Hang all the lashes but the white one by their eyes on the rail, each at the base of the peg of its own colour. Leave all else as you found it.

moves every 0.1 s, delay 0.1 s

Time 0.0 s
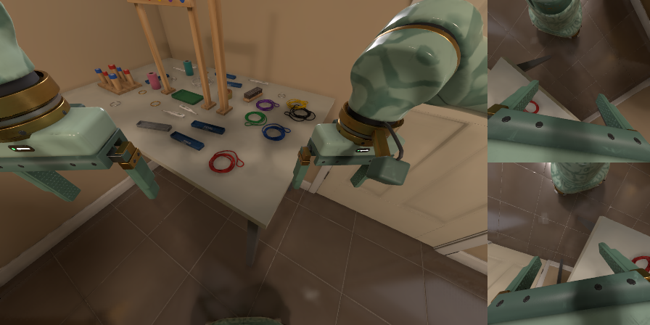C548 R539564299500600500400500495110e610525289 L450550282500600500400500495110e382519274 E498548

hold
B501501497
R500500499 B502505488
L500500500 B505509477
B507513465
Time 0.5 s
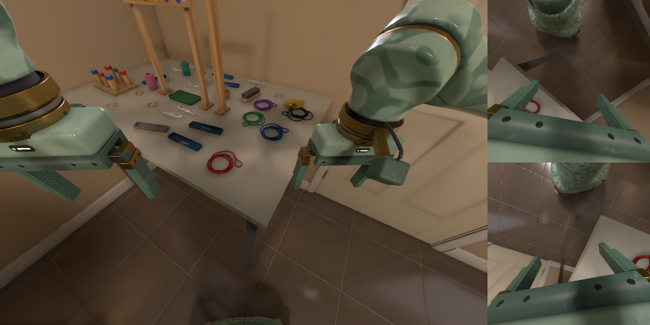C548 R539564299500600500400500495110e610525289 L450550283500600500400500495110e382519275 E498548

B510518454
R500499500 B512522444
B514524436
B516526429
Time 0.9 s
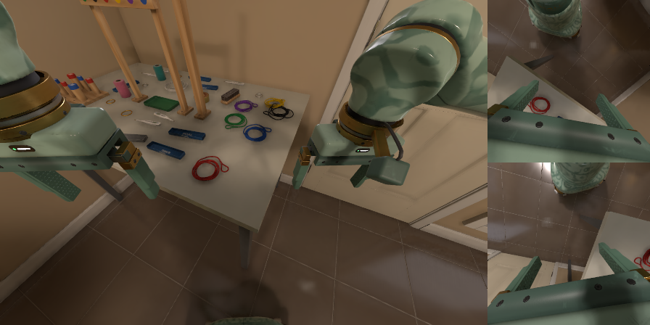C548 R539564299500600500400500495110e609525291 L450550282500600500400500495110e382519271 E498548

B517529424
B518530421
B518530420
B518530421
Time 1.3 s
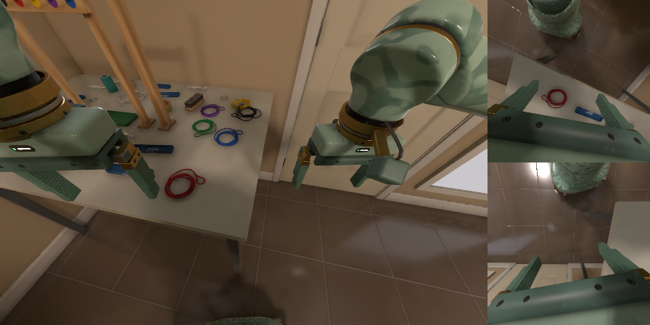C548 R539564299500600500400500495110e610525289 L450550282500600500400500495110e382519274 E498548

B518529423
B516527428
B514525434
B513523442
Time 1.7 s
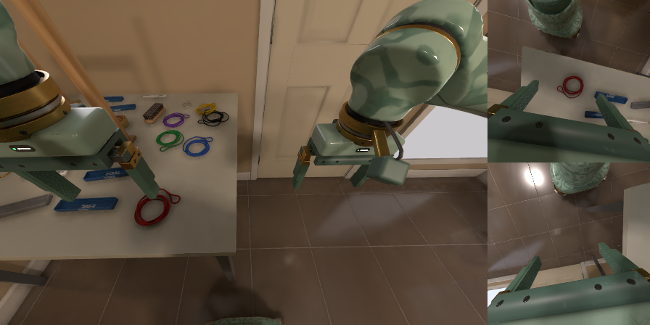C548 R539564299500600500400500495110e610525289 L450550282500600500400500495110e382519274 E498548

L500499499 B511519451
B508515462
B506510473
B503505486
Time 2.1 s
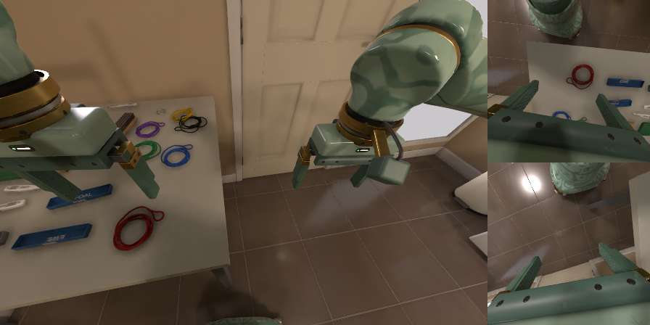C548 R539564299500600500400500495110e610525289 L450550282500600500400500495110e382519274 E498548

hold
hold
hold
hold
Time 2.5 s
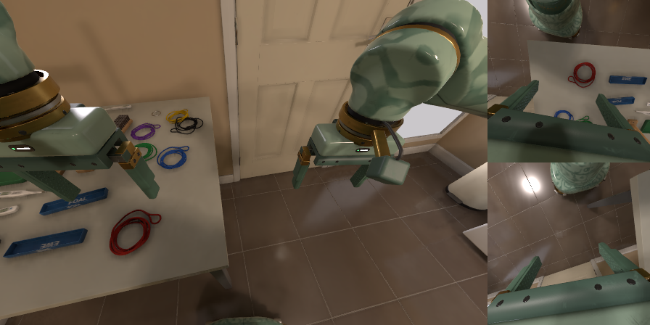C548 R539564299500600500400500495110e610525289 L450550282500600500400500495110e382519274 E498548

hold
R500500499 L500500499
Re500498498 Le499498498
R500500500e501496496 L500500500e499496496
R500500500e501494495 Le499495495
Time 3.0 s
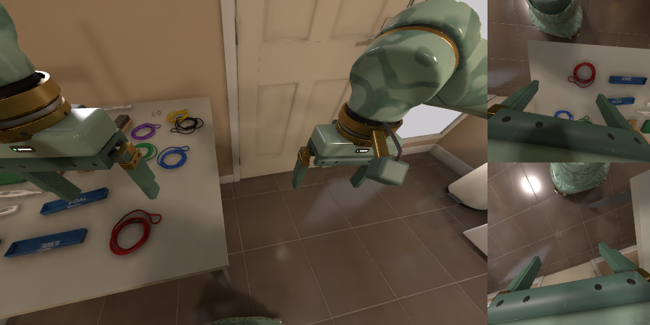C548 R539565299500600500400500495110e610525288 L450551283500600500400500495110e382519274 E498548

Re501494495 L500501499e498495494
Re501493494 Le498493493
Re501491493 Le498491492
R500500499e501490492 L500500499e499491492
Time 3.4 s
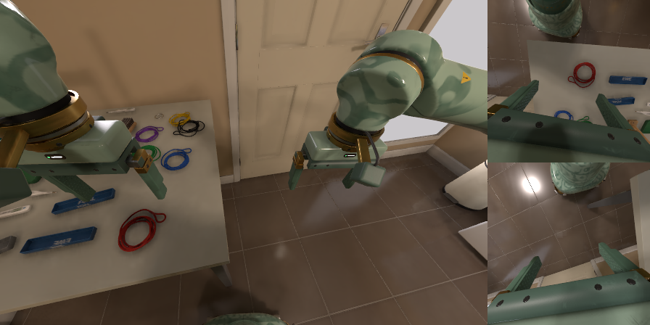C548 R539572303500600499400500495110e610528289 L449557286500600500400500495110e381522275 E498548

Re500489492 Le499490492
Re500489492 Le499490491
Re500489492 Le499489491
Re500489492 Le499489491
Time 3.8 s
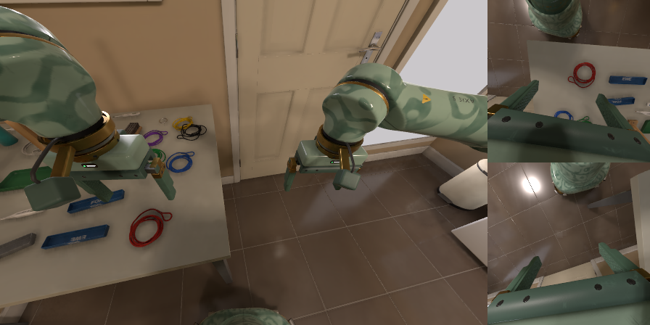C548 R539581308500600499400500495110e609533291 L449567291500600500400500495110e380527276 E498548

R501499499e500488492 Le499488492
Re499489493 Le500489492
Re499490493 Le500490493
Re499491495 Le500491494
